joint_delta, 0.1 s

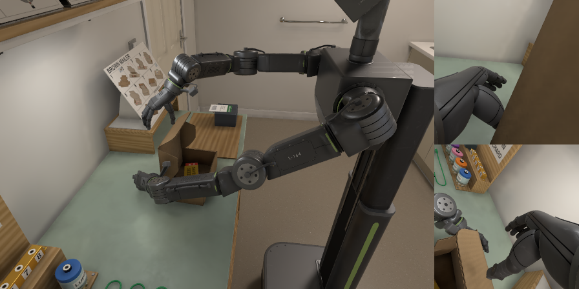R joints 85 11 -76 71 62 -65 26, 641 50 1136, 7 -1 -100, 83 56 5, 70, tips 13 -2 105, 17 81 106, 3 81 105, -10 80 102, -23 80 90. L joints 53 4 -22 20 95 -42 -24, 700 58 914, 1 -84 -54, -100 2 -4, 81, tips 13 10 103, 18 -89 104, 3 -89 106, -11 -90 102, -24 -88 86. Torso joints 819. Base. Camera 346 826 1599, 11 -82 -56, -99 -13 -1

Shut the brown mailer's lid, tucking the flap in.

R492501499502504495507506t500495500i500505500m500505500r500506500l499505497 L501500501497501499498500t500500500i500500500m500500500r500500500l500500501 B500500500
